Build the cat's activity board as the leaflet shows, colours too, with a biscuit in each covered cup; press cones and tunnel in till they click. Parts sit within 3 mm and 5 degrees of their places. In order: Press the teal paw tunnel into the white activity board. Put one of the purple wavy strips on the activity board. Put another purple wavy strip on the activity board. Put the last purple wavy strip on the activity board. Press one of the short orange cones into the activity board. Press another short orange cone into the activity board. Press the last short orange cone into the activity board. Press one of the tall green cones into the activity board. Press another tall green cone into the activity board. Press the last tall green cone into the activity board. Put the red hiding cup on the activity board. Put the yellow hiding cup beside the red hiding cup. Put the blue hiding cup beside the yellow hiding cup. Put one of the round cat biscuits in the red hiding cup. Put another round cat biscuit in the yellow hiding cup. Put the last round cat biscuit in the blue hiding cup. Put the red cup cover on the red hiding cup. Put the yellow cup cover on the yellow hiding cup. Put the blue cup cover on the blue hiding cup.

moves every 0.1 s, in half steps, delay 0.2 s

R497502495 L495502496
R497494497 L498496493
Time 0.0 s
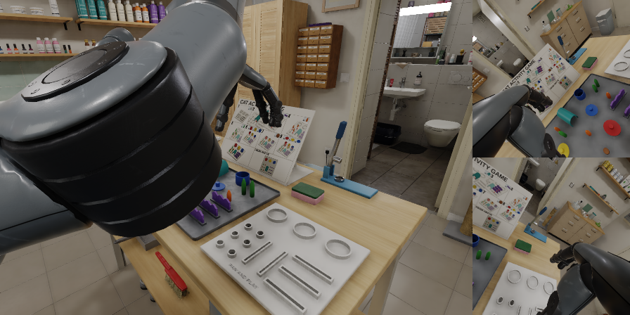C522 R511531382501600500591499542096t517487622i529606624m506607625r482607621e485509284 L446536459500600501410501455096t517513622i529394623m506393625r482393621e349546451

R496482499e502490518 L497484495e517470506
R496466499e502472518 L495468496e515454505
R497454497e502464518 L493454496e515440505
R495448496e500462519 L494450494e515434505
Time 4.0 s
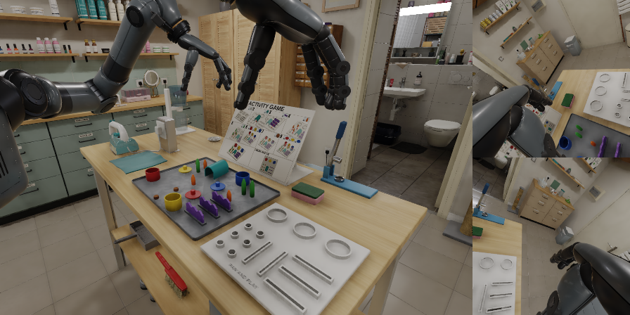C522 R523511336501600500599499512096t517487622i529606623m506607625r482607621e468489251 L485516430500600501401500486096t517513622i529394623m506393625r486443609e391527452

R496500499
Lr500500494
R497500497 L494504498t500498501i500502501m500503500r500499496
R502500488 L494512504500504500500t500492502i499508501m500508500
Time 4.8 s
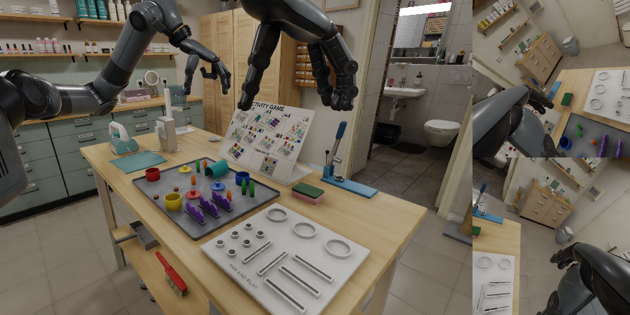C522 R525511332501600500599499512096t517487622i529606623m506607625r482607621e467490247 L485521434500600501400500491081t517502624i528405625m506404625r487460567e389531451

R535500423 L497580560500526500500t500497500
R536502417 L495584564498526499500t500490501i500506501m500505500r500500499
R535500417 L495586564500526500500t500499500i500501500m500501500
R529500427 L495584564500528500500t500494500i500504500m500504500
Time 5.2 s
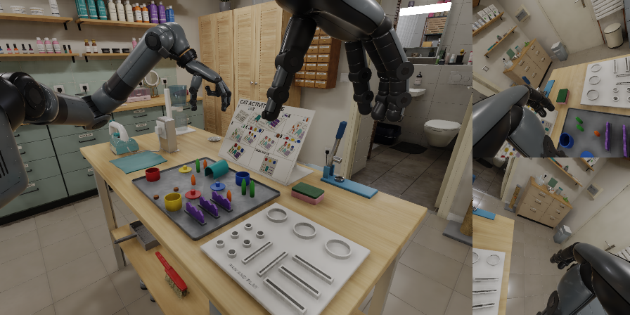C522 R533511316501600500599499512096t517487622i529606623m506607625r482607621e463492237 L485538447500600500400500509071t517497624i528410625m506409625r487460567e383542448

R524500441 L495584566500526500500t500484499i499509500m500509499r500500497
R517500455 L496588566500526500500t500502499i500499500m500499500r500500501
R510502472 L497586564500526500500r500500501
R503502486 L495584564501526498500
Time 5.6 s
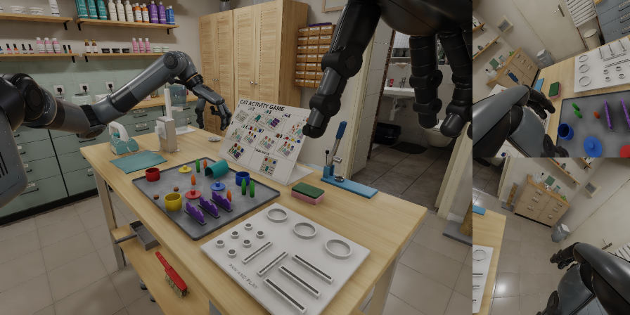C522 R539511302501600500599499512096t517487622i529606623m506607625r482607621e459493231 L485557462500600500404500529054t517486624i527416625m506416624r487460565e381547446

L495586564501526498500
L496586562502526501500t500501500
L495584559502526501500
L493576551502522501500
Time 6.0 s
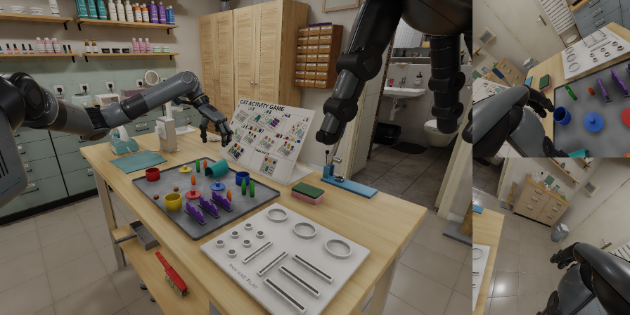C522 R540511300501600500599499512096t517487622i529606623m506607625r482607621e459494230 L485576477500600499412500548070t517497623i527410625m506410625r487460567e387548446

L493564538501518498500
R496500499 L492548523501514498500
L494532511502508501500
L495516503502504501500
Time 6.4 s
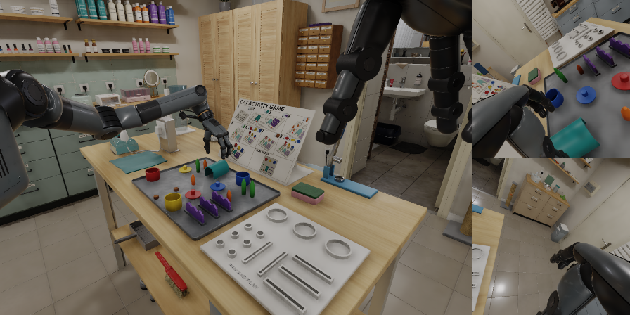C522 R540511301501600500599499512096t517487622i529606623m506607625r482607621e459494230 L485590486500600499420501560070t517497623i527410625m506410625r487460567e396547445

hold
hold
hold
hold
hold
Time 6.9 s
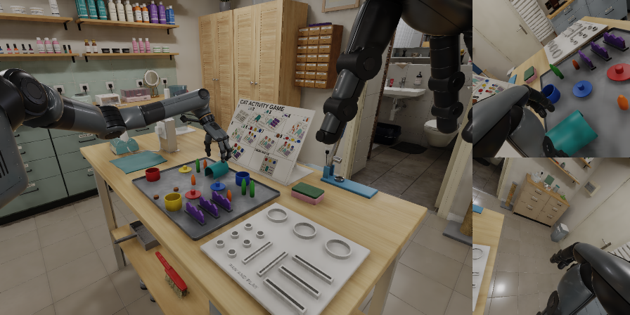C522 R540511301501600500599499512096t517487622i529606623m506607625r482607621e459494230 L485592487500600500421500562070t517497623i527410625m506410625r487460567e398546445

R494500498 L494502494
hold
hold
L493500496
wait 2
L493512489
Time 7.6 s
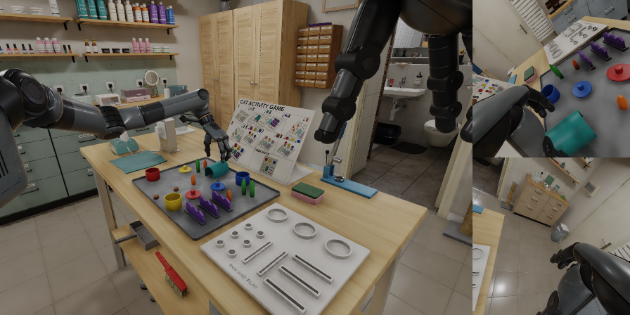C522 R540511301501600500599499512096t517487622i529606623m506607625r482607621e459493230 L485592487500600500421500562070t517497623i527410625m506410625r487460567e397547445

L491526484
R494500498 L491544484
L491554489501498498500
L492548491
